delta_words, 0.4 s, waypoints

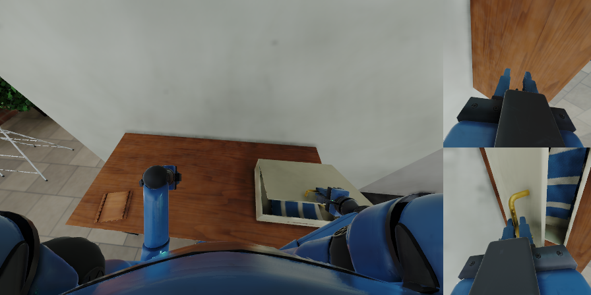R 438 645 232, 1 77 64, -7 64 -77, 13. L -214 641 297, -2 91 40, 4 41 -91, 30. Base. Camera 948, 0 80 60, 100 0 0

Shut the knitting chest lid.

R left 3 down 39 near 23 tipaway 1 ccw 5 tipleft 6 close 1 L right 0 B500500500
